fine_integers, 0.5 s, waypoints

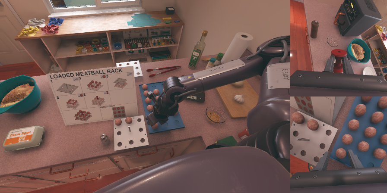R 386 -192 90, 27 8 -96, 28 -96 0, 53. L 481 505 347, 61 42 -67, 77 -51 38, 21. Base. Head -23 53. Camera 123 -29 693, 55 -24 -80, -40 -92 0
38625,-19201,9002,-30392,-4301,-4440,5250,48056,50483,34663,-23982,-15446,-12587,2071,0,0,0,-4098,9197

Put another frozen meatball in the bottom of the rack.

38135,-19903,8540,-30148,-5073,-4578,5250,48135,50539,34612,-23980,-15442,-12580,932,0,-7,4,-4092,9196
